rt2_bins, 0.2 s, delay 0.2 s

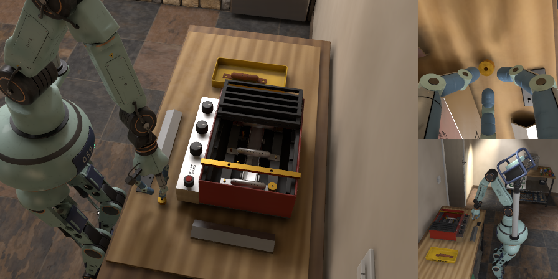R 361 -125 905, 17 -19 -97, -68 69 -25, 27, tips 0 -21 147, 18 11 146, -19 11 146. Base. Camera 633 -758 1954, -12 62 -77, 98 20 0

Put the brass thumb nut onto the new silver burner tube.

0 128 128 128 128 128 128 206 128 128 128 128 128 128 128 128 128 128 128 128
